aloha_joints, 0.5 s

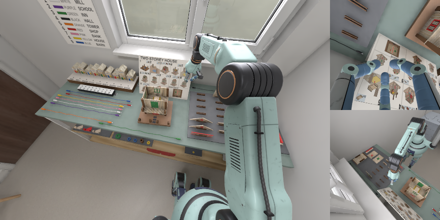R joints -15 44 55 1 64 -77, 643 188 970, 14 10 -99, -3 99 10, 23, tips 0 -19 147, 17 10 147, -17 10 146. Torso joints 244. Base. Camera 43 224 1478, 53 11 -84, 21 -98 0
[-0.261, 0.762, 0.953, 0.023, 1.112, -1.347, 0.16, 0.000, -0.019, 0.147, 0.017, 0.010, 0.147, -0.017, 0.010, 0.146, 0.244, 0.000, 0.000, 0.000]

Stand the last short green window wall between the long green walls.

[-0.111, 0.882, 0.818, -0.029, 1.056, -0.994, 0.16, 0.000, -0.019, 0.147, 0.017, 0.010, 0.146, -0.017, 0.010, 0.146, 0.244, 0.000, 0.000, 0.000]
